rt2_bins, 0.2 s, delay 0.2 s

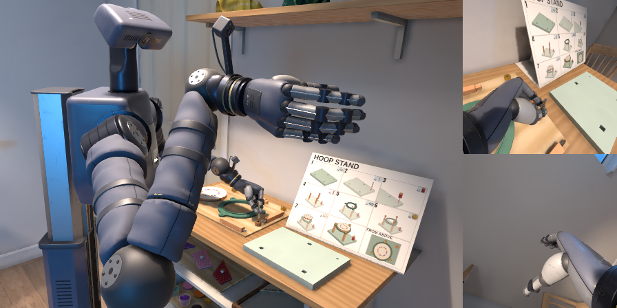R 428 -469 555, 99 -13 0, -13 -99 -7, 96, tips 15 -12 123, 21 106 124, 4 106 125, -13 107 122, -28 104 102. L 471 231 67, 19 -68 -71, -95 -31 4, 0, tips 15 -37 124, 17 -51 125, 6 -45 63, -10 -43 56, -22 -42 51. Base. Camera 227 -932 600, 11 96 -26, 99 -10 4

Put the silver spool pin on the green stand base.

0 128 128 128 128 128 128 0 128 128 128 128 128 128 128 128 128 128 128 128 128 128 128 137 117 130 128 128 128 255 126 127 128 129 129 127 128 128 128 128 128 128 128 128 128 128 128 128
